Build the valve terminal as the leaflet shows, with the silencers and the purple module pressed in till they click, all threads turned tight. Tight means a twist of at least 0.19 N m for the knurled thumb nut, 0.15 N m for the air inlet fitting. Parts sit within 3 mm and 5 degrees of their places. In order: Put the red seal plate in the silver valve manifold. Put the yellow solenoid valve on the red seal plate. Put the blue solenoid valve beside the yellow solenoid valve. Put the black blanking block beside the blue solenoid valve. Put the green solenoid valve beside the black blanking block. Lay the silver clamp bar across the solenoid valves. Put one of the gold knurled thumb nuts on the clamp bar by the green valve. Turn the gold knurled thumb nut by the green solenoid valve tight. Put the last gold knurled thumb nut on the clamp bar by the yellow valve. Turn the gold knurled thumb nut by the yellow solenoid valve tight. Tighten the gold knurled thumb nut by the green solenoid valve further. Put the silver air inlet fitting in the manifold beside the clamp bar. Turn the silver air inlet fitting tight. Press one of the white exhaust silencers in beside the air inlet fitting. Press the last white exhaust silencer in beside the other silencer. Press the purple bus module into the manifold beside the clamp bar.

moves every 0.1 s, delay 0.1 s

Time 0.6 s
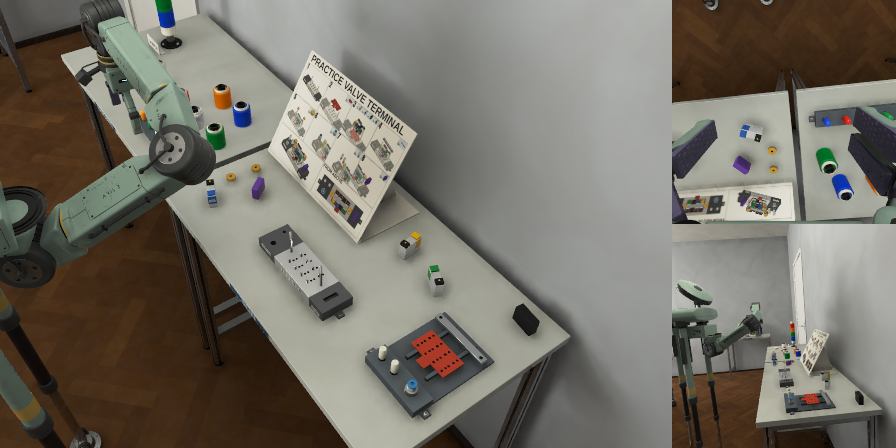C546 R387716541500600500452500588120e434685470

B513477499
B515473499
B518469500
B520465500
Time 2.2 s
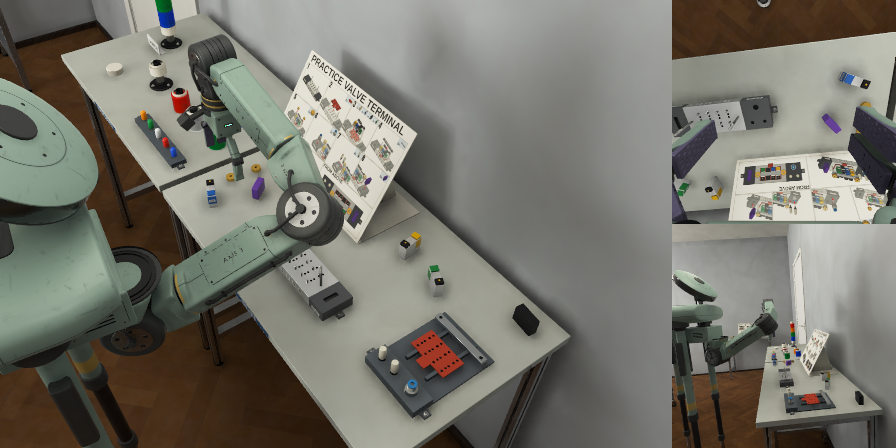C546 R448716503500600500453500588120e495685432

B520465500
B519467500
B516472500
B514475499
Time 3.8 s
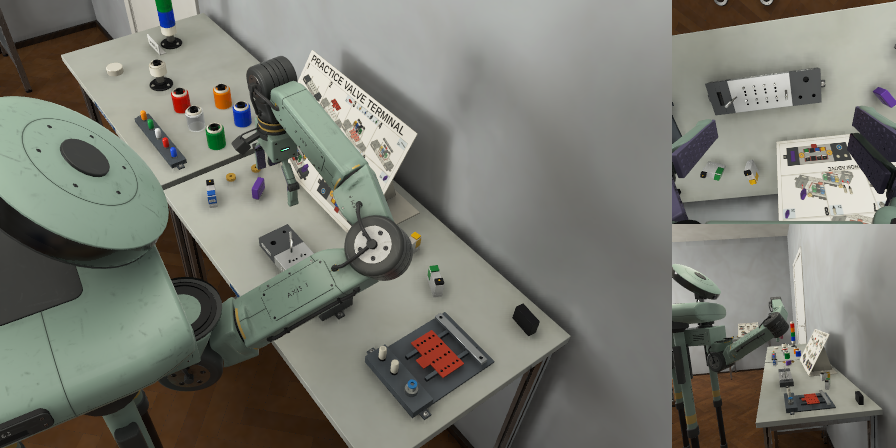C546 R476716485500600500456500590117e521685414

R544502464500518500500
R549503460500523500500
R549504460499526500500
R548506462499529500500
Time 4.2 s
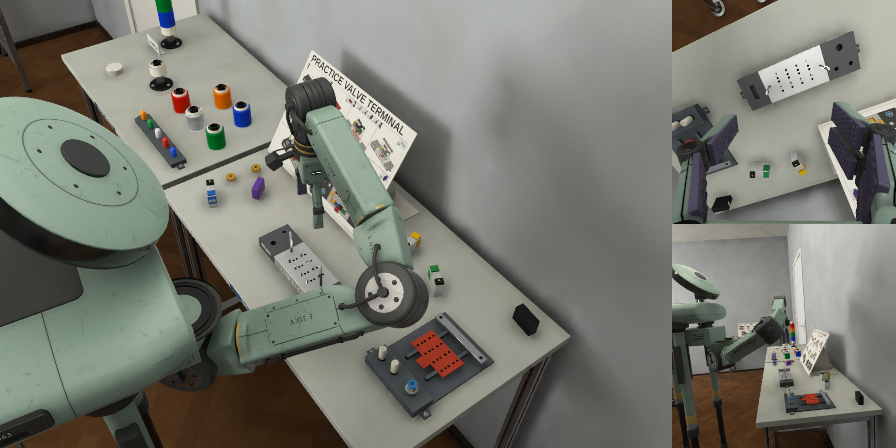C546 R495717469500600501483499598088e525689394

R547508462499530500500
R548510462499530500500e492505450
R547512462499530500500
R547514462499530499500e482496453
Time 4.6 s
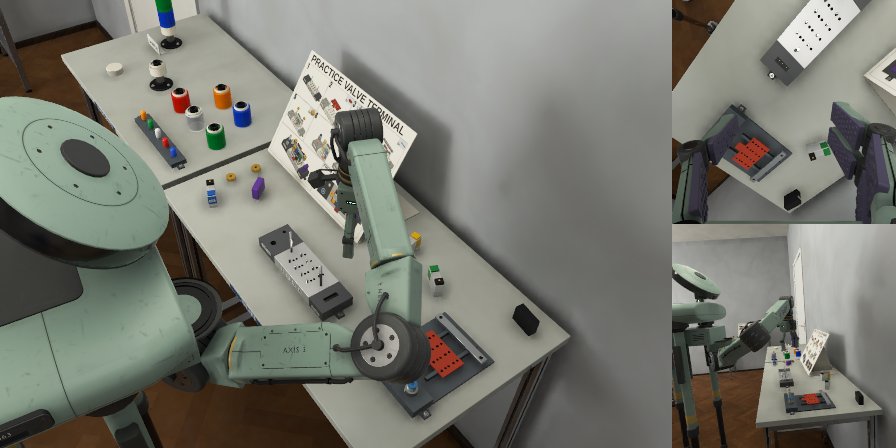C546 R514720453499600500525500597088e523693372

R546517463500529499500e479494457
R546521463500527499500e482500463
R545526464500525500500
R543532466500522500500
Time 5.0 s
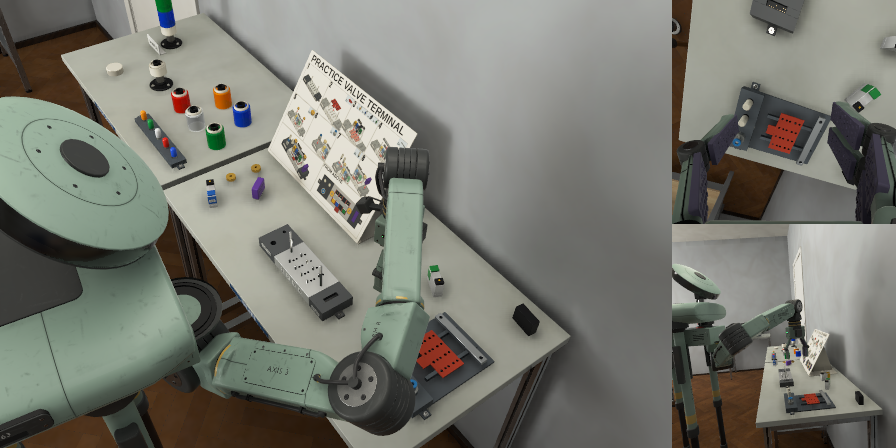C546 R533728438499600500562500579088e516692355

R538537469499518499500
R533544474499514499500
R528550478500510499500
R520551485500506499500
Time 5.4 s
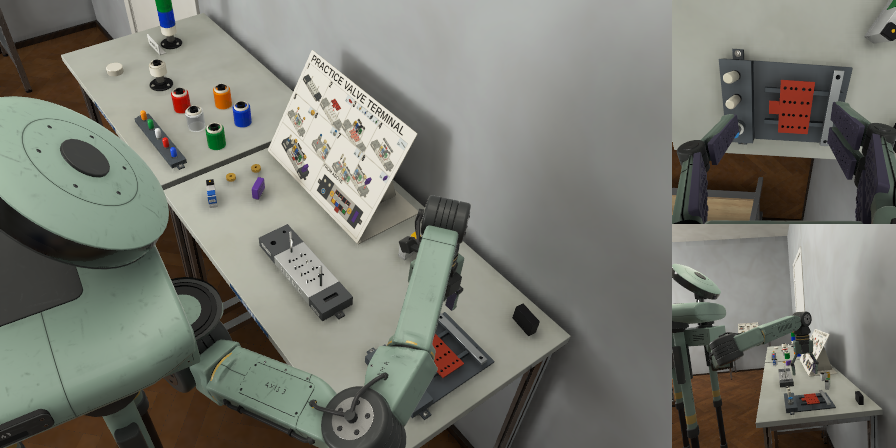C546 R549745425499600500579501561088e513700345

R511547491500503499500
R505539497
R502527499
R500514500
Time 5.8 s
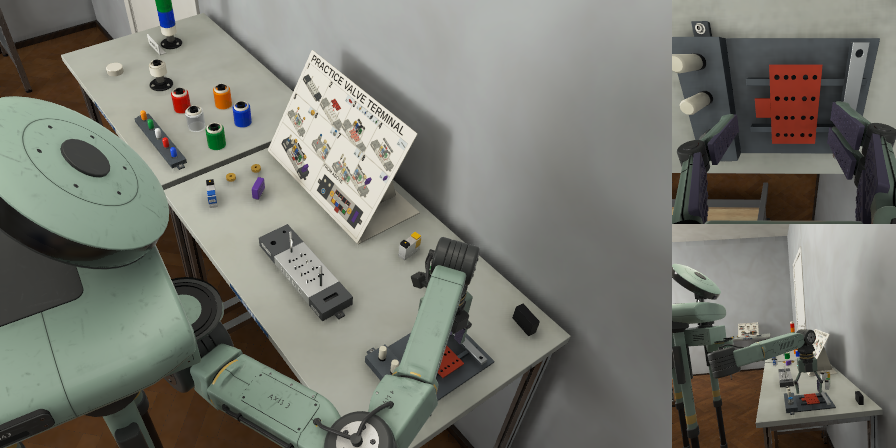C546 R553763421499600500582501557088e513710341

hold
hold
hold
hold
R501501502
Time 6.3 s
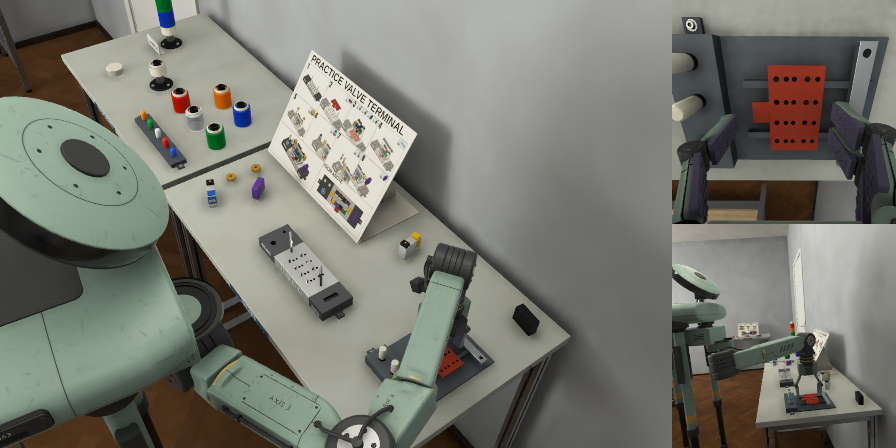C546 R553765421500600500582500557088e513712341

R501503504
R501508503
R500510501500501500492
R500510500
